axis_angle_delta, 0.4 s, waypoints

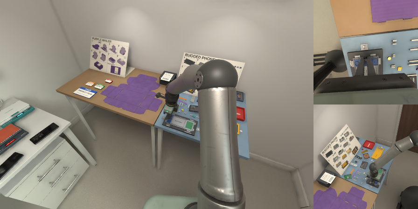R 570 113 36, 1 1 -100, 94 -35 1, 8. Base. Camera 14 156 691, 71 5 -70, 7 -100 0

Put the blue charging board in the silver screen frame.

position: 0.2 0.1 -0.2; rotation: -0.09 1.00 0.00 0.4; gripper: 0.5
base: 0.0 0.0 0.0
